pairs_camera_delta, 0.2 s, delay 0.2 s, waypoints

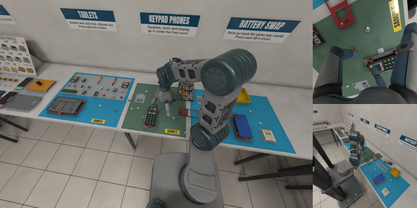R 44 9 758, 0 59 81, -97 19 -14, 59, tips 0 -39 157, 124 0 139, 0 39 158, -124 0 138. Base. Camera 693, 0 -59 -81

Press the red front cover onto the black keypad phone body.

position x=+46 y=+2 z=-1 rotation rx=+0.0 ry=-10.0 rz=-14.1 grip=+1 thumb thumb_x=+0 thumb_y=+0 thumb_z=+0 index index_x=+0 index_y=+0 index_z=+0 middle middle_x=+0 middle_y=+0 middle_z=+0 ring ring_x=+0 ring_y=+0 ring_z=+0 | base forward=+0 left=+0 turn_left=+0.0
